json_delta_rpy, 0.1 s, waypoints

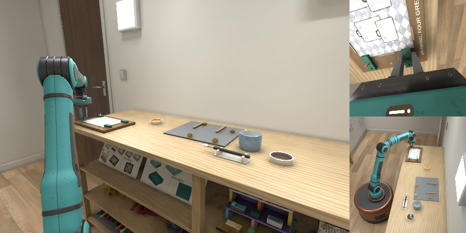R 319 766 890, 0 0 -100, -97 -26 0, 21. Base. Camera 36 -621 1180, 58 78 -23, 80 -60 -2

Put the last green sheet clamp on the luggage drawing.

{"arm": {"position": {"x": -0.2, "y": 0.6, "z": -15.6}, "grip": 0.00}, "base": {"forward": 0.0, "left": -0.1, "turn_left": 0.0}}
